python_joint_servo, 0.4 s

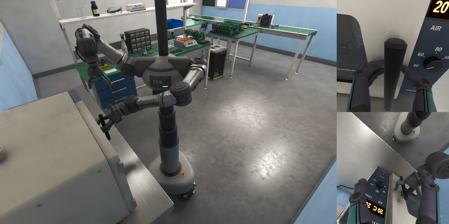R joints 169 43 30 107 -43 -88 -57, 272 -233 290, 0 0 -100, 0 100 0, 83, tips 0 -50 96, 8 49 97, -8 49 97. L joints 86 -11 79 78 5 45 4, 404 -215 176, 72 -66 -22, -68 -74 1, 25, tips 0 18 96, 8 -19 97, -8 -18 97. Torso joints 394. Camera 879 166 641, -78 -14 -61, -14 99 -5
right.servo_j([2.956, 0.757, 0.521, 1.867, -0.745, -1.529, -0.995])
right.gripper.move(0.083)
right.move_thumb(0.000, -0.050, 0.096)
right.move_index(0.008, 0.049, 0.097)
right.move_middle(-0.008, 0.049, 0.097)
left.servo_j([1.504, -0.186, 1.379, 1.354, 0.095, 0.788, 0.062])
left.gripper.move(0.025)
left.move_thumb(0.000, 0.018, 0.096)
left.move_index(0.008, -0.019, 0.097)
left.move_middle(-0.008, -0.018, 0.097)
torso.move(0.394)

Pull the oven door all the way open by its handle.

left.servo_j([1.506, -0.184, 1.380, 1.354, 0.097, 0.785, 0.061])
left.gripper.move(0.009)
left.move_thumb(0.000, 0.009, 0.096)
left.move_index(0.008, -0.011, 0.097)
left.move_middle(-0.008, -0.011, 0.097)
